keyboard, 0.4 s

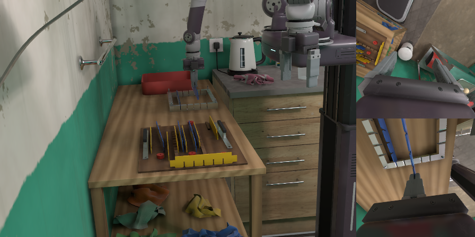R 51 442 1914, 0 100 -1, 100 0 7, 2. L 306 254 1095, 0 100 0, 41 0 -91, 94. Base. Camera 571, -2 30 95, 100 6 0

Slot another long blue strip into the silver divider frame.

R> a28 f1 w90 x2 L> w1
